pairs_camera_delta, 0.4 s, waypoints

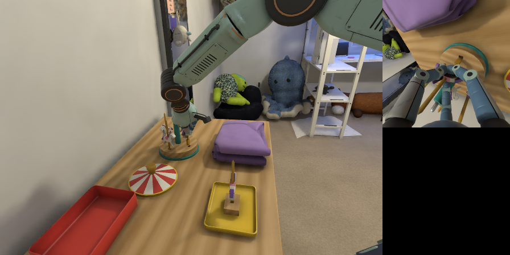R -6 6 811, 18 51 84, -83 54 -15, 8, tips 0 -5 146, 6 4 147, -20 12 146. Base. Camera 464, -7 -90 -43

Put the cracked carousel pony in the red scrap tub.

position x=-1 y=-10 z=-6 rotation rx=+0.0 ry=+0.1 rz=+0.0 grip=-8 thumb thumb_x=+0 thumb_y=+11 thumb_z=-6 index index_x=-14 index_y=-9 index_z=-9 middle middle_x=+13 middle_y=-8 middle_z=-6 | base forward=+0 left=+0 turn_left=+0.0
